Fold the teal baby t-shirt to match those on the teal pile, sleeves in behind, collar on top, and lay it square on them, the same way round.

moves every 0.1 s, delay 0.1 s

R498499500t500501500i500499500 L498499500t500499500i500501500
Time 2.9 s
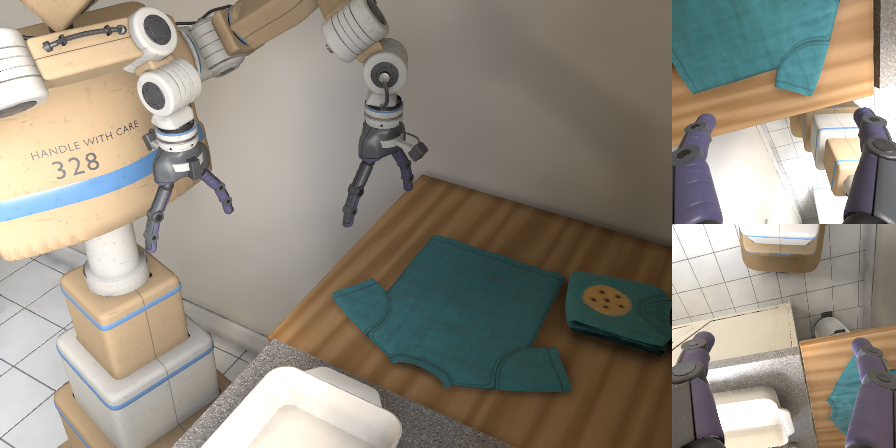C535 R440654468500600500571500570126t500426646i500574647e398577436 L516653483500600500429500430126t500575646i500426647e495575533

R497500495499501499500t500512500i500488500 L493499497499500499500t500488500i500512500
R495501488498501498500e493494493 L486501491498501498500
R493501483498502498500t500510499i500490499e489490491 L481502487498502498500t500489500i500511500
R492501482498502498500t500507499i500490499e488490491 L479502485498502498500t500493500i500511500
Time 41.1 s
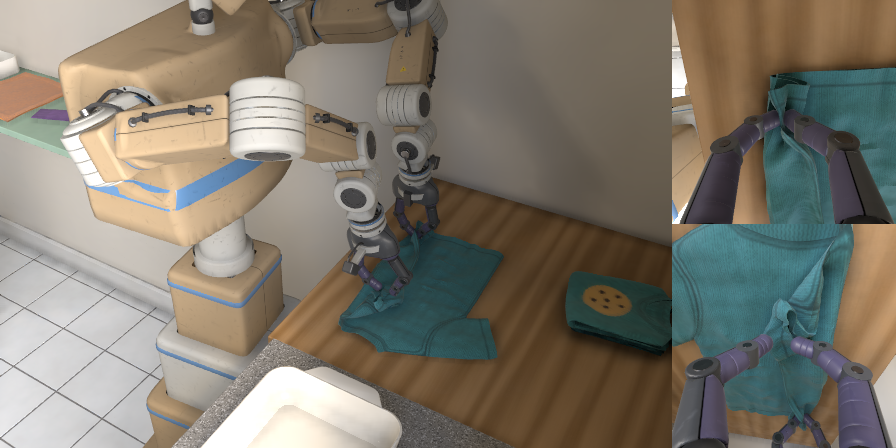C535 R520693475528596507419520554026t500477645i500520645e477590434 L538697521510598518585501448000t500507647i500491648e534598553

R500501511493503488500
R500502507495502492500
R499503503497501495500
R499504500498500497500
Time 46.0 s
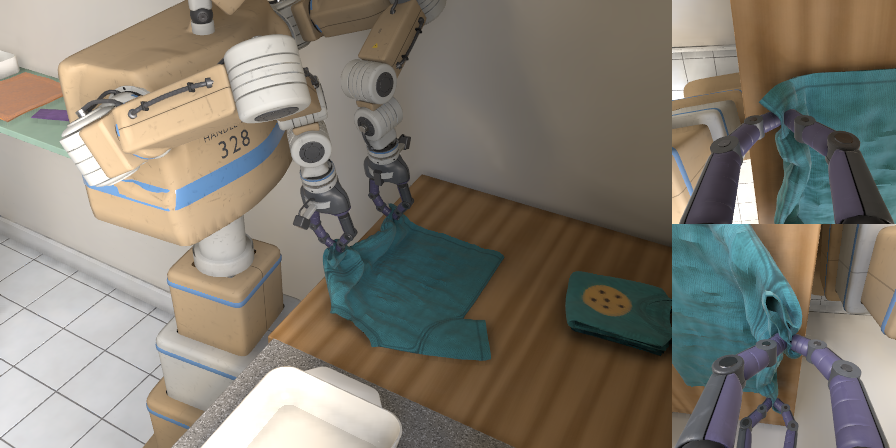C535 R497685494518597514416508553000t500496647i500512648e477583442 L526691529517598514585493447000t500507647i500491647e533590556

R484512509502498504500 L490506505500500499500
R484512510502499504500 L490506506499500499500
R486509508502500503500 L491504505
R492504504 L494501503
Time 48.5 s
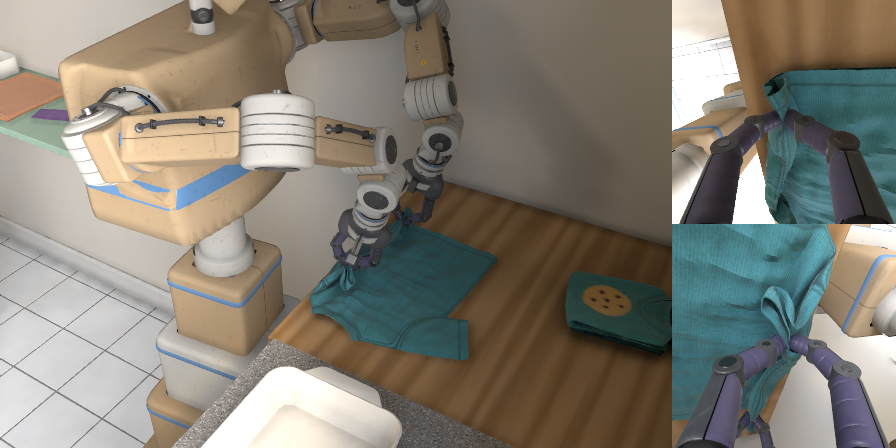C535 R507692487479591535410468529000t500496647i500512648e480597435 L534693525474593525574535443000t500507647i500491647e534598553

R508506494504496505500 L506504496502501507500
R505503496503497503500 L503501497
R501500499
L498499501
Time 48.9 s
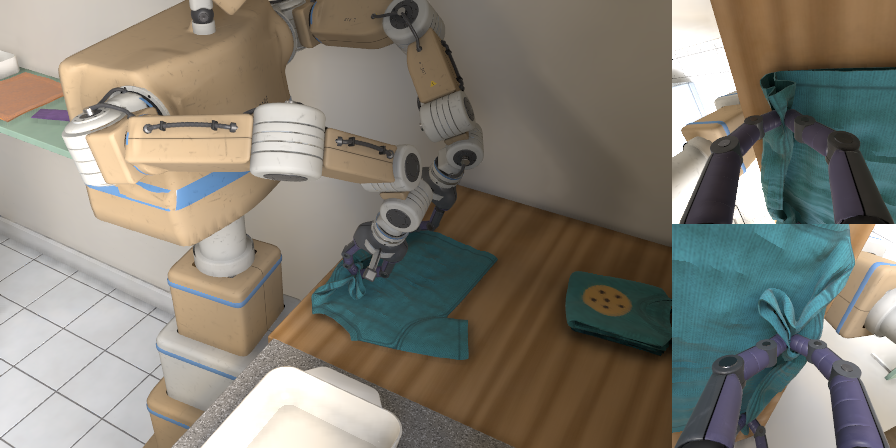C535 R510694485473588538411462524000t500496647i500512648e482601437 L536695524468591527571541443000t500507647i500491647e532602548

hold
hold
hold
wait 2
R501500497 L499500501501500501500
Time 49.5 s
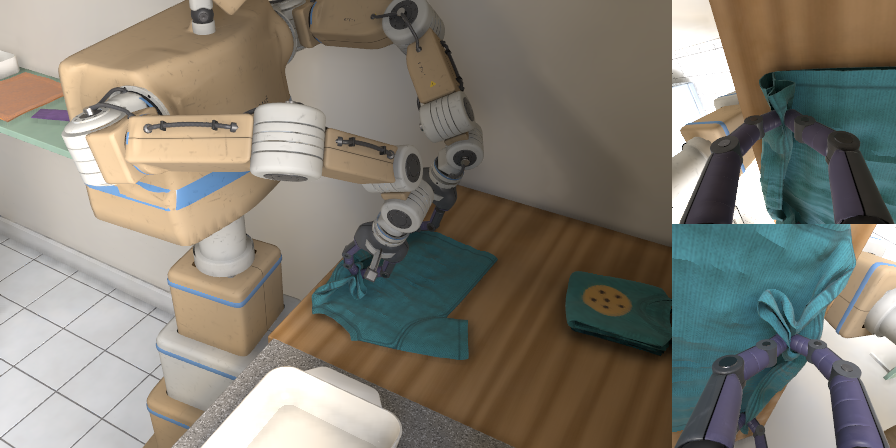C535 R510694486473588538411463524000t500496647i500512648e482601437 L536695524469591527572541443000t500507647i500491647e532602548

R504501494 L500501500
R505502493 L501501499
R506502493500500500500 L501501500500500501500
R505501494 L501502501
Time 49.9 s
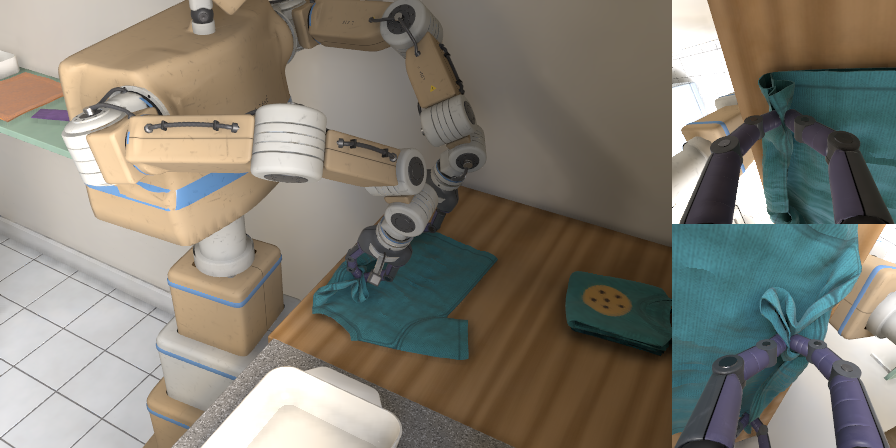C535 R512695483473588538411462524000t500496647i500512648e482602438 L536695523468591527571542444000t500507647i500491647e531603546

R505501493500500501500 L501502500501500501500
R505502493 L500502500
R505502494 L501501500
R502500496500500500500 L500500500
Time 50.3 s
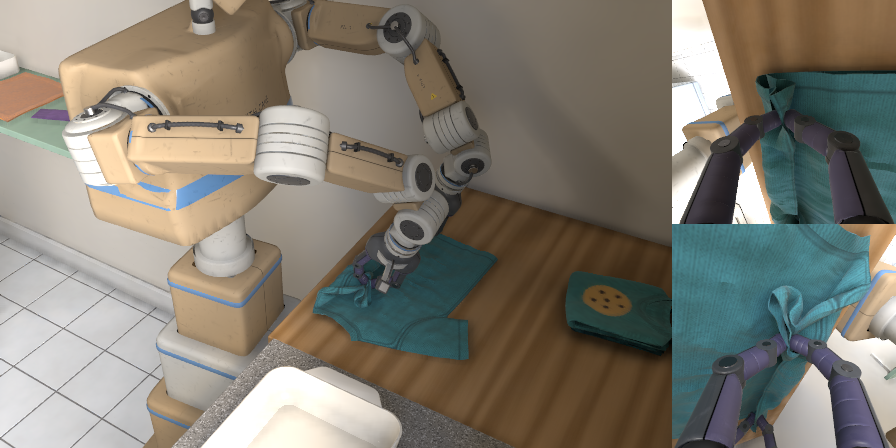C535 R515696480472588539411461524000t500496647i500512648e483604440 L537697523466590528570544444000t500507647i500491647e529605544

R500499499
hold
L498499502
hold
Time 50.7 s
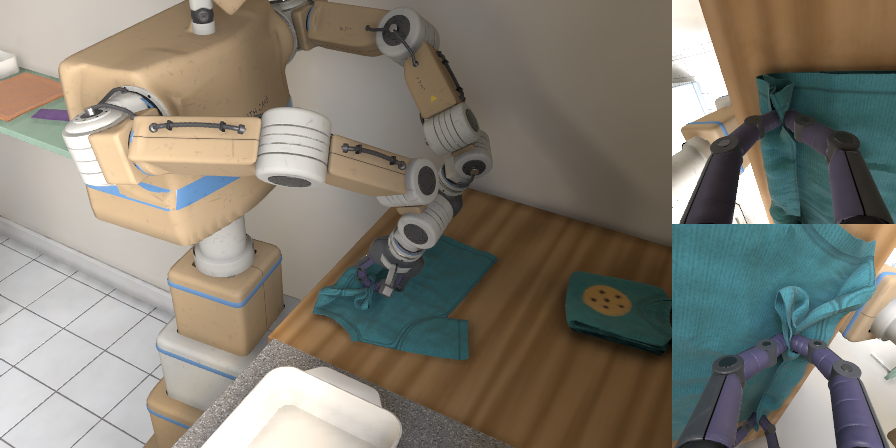C535 R515696479472588539411461524000t500496647i500512648e483604440 L538697523466590528570544444000t500507647i500491647e529606543

R499499500500500499500t500529479i500456468 Lt500469479i500543468
R499498500499500497500t500509491i500477486 L499499502499500498500t500488491i500521487
R499498499498501496500t500487498i500503497 L500498502498500496500t500510498i500494498
R499498499497501496500t500481500i500513500 L500497502497500496500t500517499i500484500
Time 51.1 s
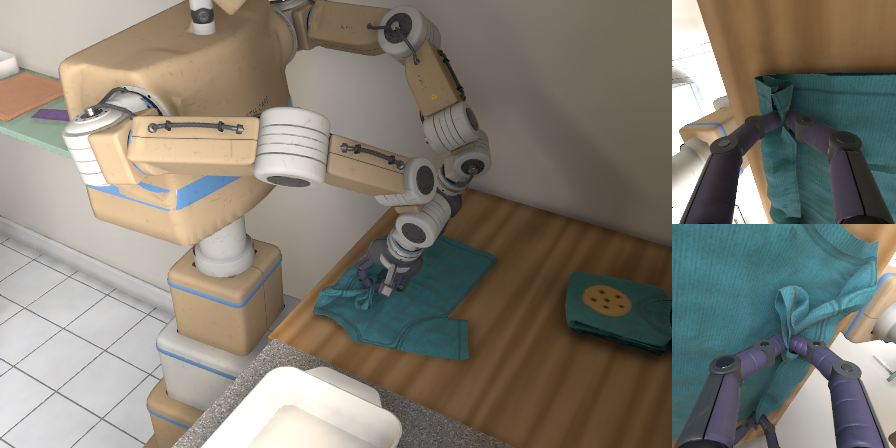C535 R516696479475589538410465525001t500492645i500510646e482603438 L538697523469591527571541444000t500510645i500493645e531604545

R501499498497502495500t500480501i500517501 L502498501497500495500t500518500i500480501
R504499496496503494500t500488501i500513501 L505498500496499494500t500511501i500486502
R506499494494503493500t500497500i500505500e498498496 L506498499495499494500t500503500i500495500
R506498493494503493500e498499496 L507498499495499493500t500499500
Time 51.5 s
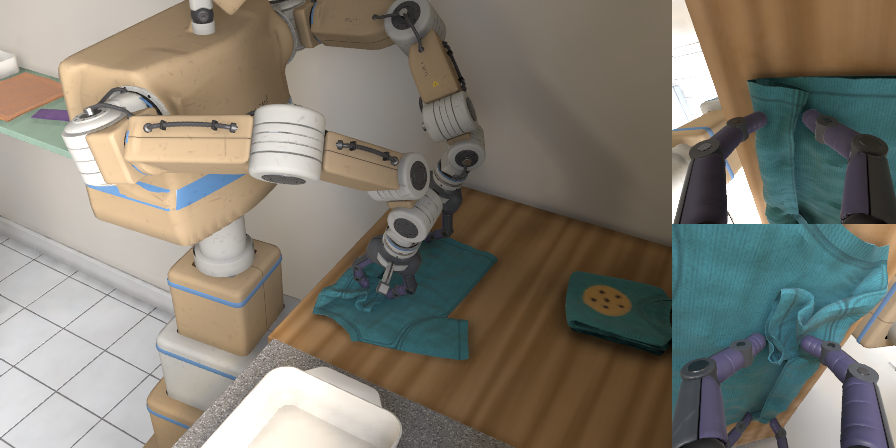C535 R518696477484593532408474530034t500474646i500525646e481601436 L541697522476595521575532442034t500526646i500475647e534602551

R506498493494503493500i500499500 L507499499495499493500i500501500
R506499493494503493500t500501500 L507498498495500493500
R505499494494502493500 L507498499495500494500
R506498494494503493500 L507498499495499494500
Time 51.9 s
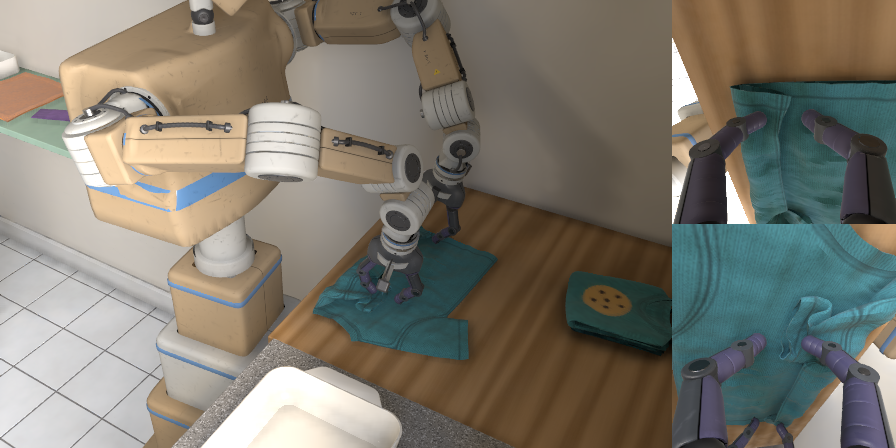C535 R521697474495597524407486535032t500475646i500524646e480599435 L545697521485598514578520440032t500525646i500476647e536600556

R507498493494503493500 L507499498495499494500
R508499492494503493500 L507499497495499494500
R509499491494503493500 L507499497495499494500
R509499491494503493500 L507498496495499494500
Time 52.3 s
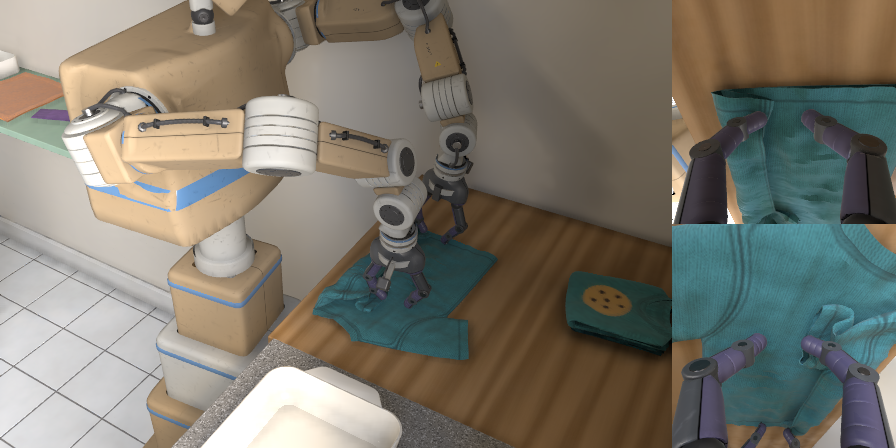C535 R526697469507599515409500541032t500476646i500524646e480597435 L549697519495600506580508441032t500525646i500476647e538599561

R508499492494503493500 L507498496495499494500
R509499492494503492500 L507498496495499494500
R509499492495503492500 L507499496495499495500
R509499491495503493500 L507499496496499495500
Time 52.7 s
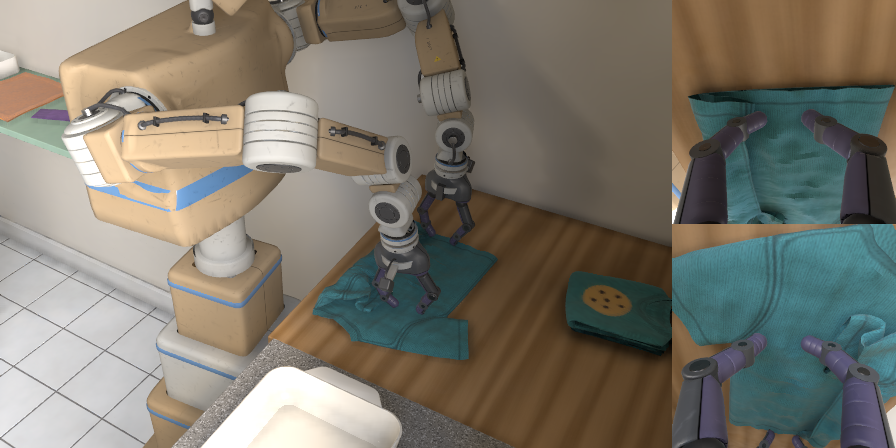C535 R530697466517598507411512544032t500476646i500524646e480596435 L552697517502600499581498442032t500525646i500476647e539598564

R508495492495504494500 L506495496496500495500
R507489494496505495500 L506489496497503495500
R506485495497506496500 L506486496498504495500
R506483495498506497500 L506485495498504495500
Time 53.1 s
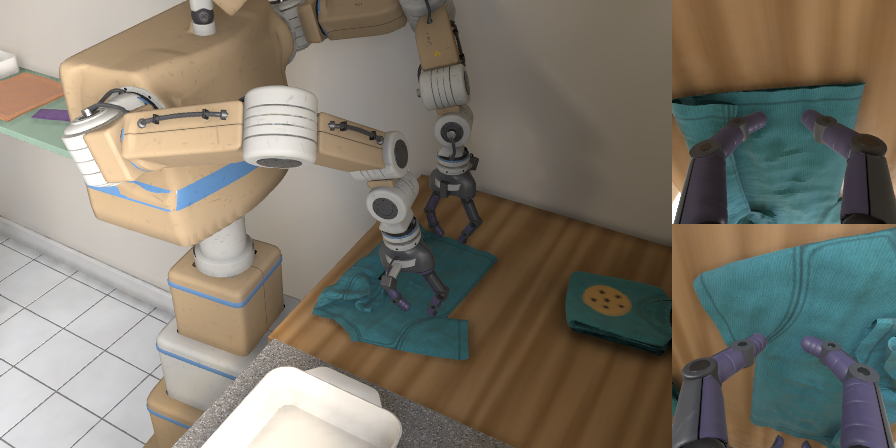C535 R534692462525597499416522550032t500476646i500524646e479594436 L556693515510599494578489439032t500525646i500476647e539596565

R506483495498506497500 L506484494498505495500
R506483494498506497500 L506485495498505496500
R504487496498504497500 L504489497499503497500
R501494498499502499500 L501494499
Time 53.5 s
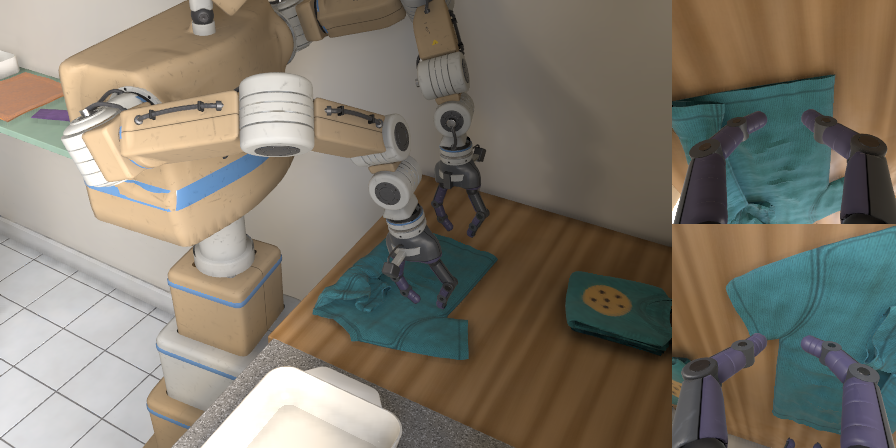C535 R537687460529596495421526555032t500476646i500524646e478590437 L559688513514599492574484435032t500525646i500476647e538592566

R499498500
hold
hold
R501500497504502499500 L501499499499498501500
R505503491510504498500 L503499497497495503500
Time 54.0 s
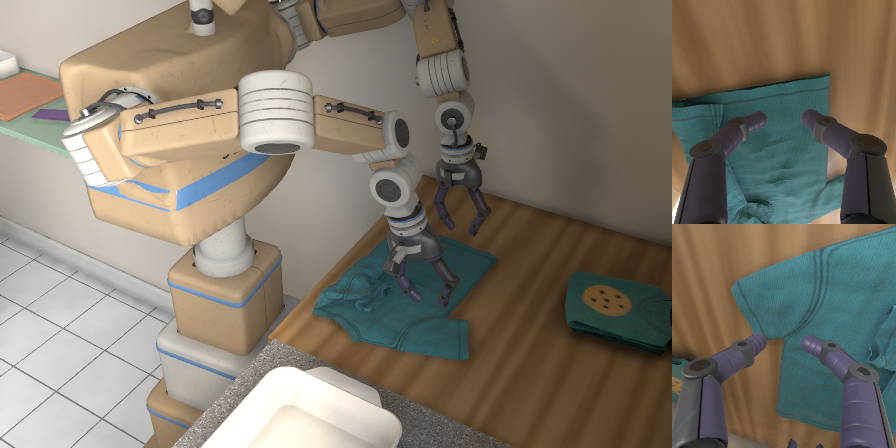C535 R537687460528596495421526555032t500476646i500524646e478591436 L559688513515599492574483435032t500525646i500476647e538592566

R508505487515505498500 L504499496497493505500
R509505485517506498500 L505499496497492506500
R509505485517506498500 L505499495497492506500
R509505487516505497500e490518476 L505499496496492505500
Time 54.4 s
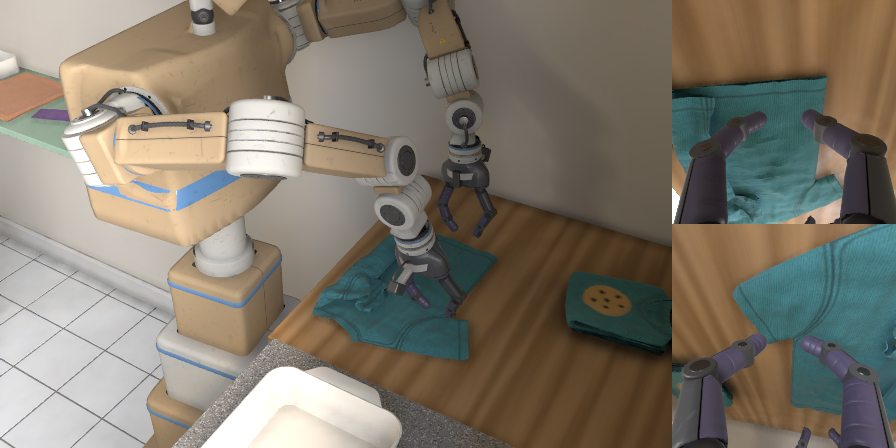C535 R541689455531594513427515566032t500476646i500524646e474598423 L561688511508599489582487444032t500525646i500476647e539595567

R508505487516505497500 L504500497496492505500
R508505487516506498500 L504499497497492505500
R506507490512505498500 L505499496497492505500
R503508496 L505500496497492505500
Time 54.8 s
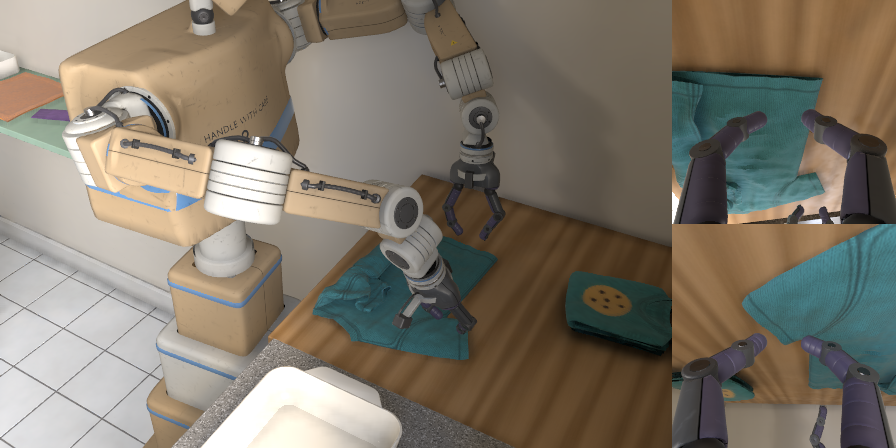C535 R545692450536588531433501574032t500476646i500524646e470605415 L564688509502599484589491455032t500525646i500476647e540598567

R501510500 L505500497496492505500
R501510502500500500500 L505499497496492505500
R500507501 L503499498497494504500
hold
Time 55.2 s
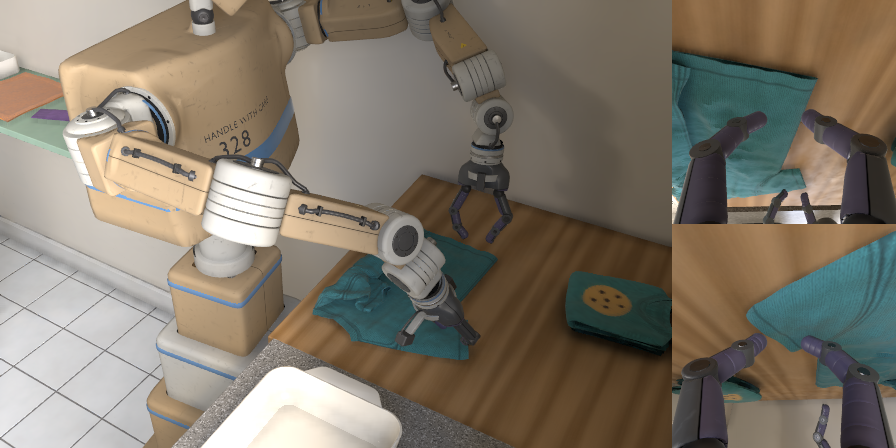C535 R547697449537587533433500575032t500476646i500524646e471609416 L566689507496598479594497467032t500525646i500476647e541601567

R498500501
L499498501500500500500
hold
L499499501
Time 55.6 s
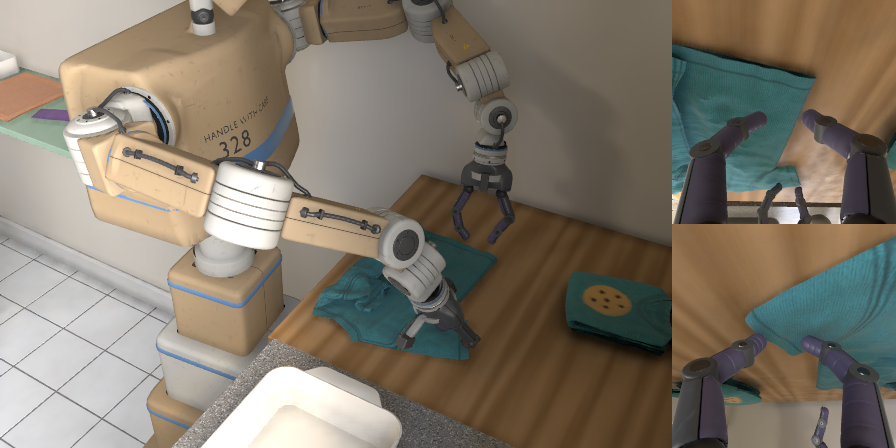C535 R547697450537587533433500575032t500476646i500524646e471609416 L566688507496598479594497467032t500525646i500476647e541601567

R499498500
R499500500
R499502501
R498504501
R498505501
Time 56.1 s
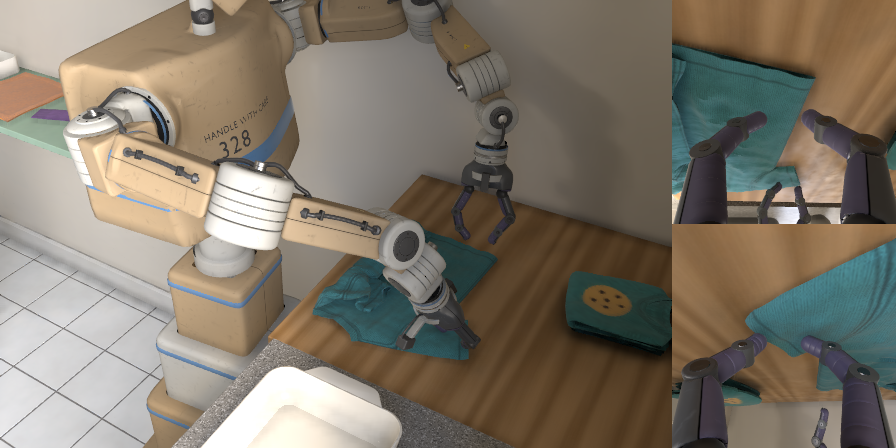C535 R547698450537587533433500574032t500476646i500524646e471610416 L566689507496598479594497467032t500525646i500476647e541601567

R499505500
R499504501
R498502501
R498501501
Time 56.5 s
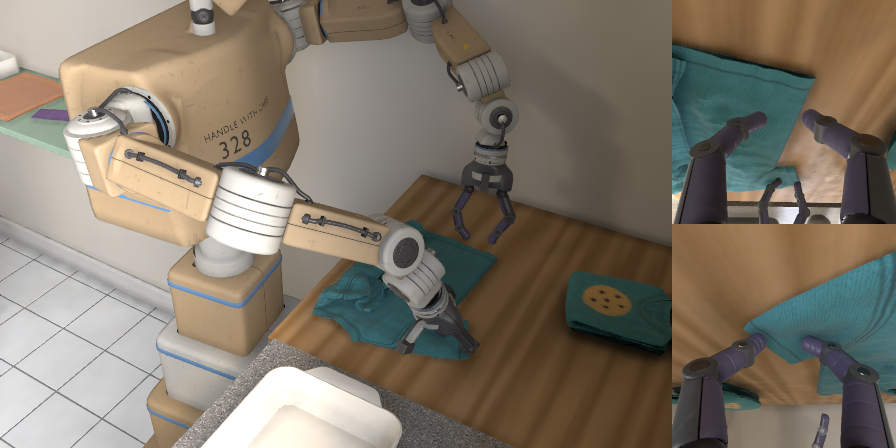C535 R547700450537587533433500575031t500476646i500524646e471611416 L566689507496598479594497467032t500525646i500476647e541601567

hold
hold
R498501501t500504500i500496500
R497501502
R496501503t500504500
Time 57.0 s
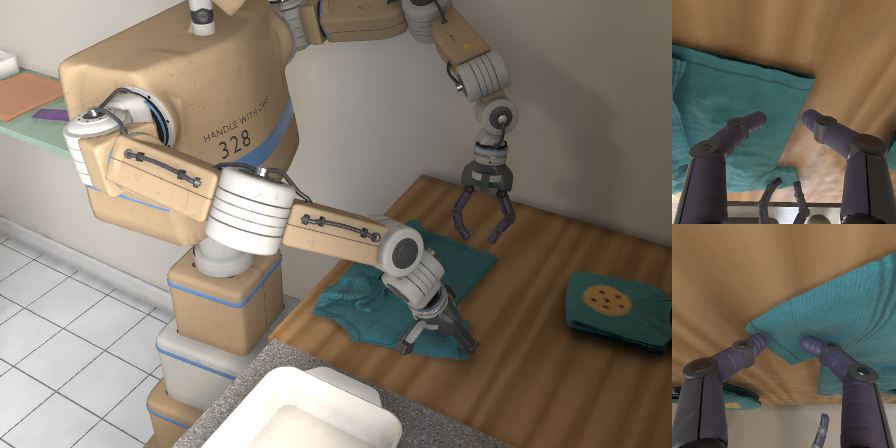C535 R547700450537587533433500574027t500478646i500522646e471611416 L566689507496598479594497467032t500525646i500476647e541601567

R496501503t500504500i500496500
R496501503t500504500i500496500
R496501503t500504501
R496501503t500504501i500496501
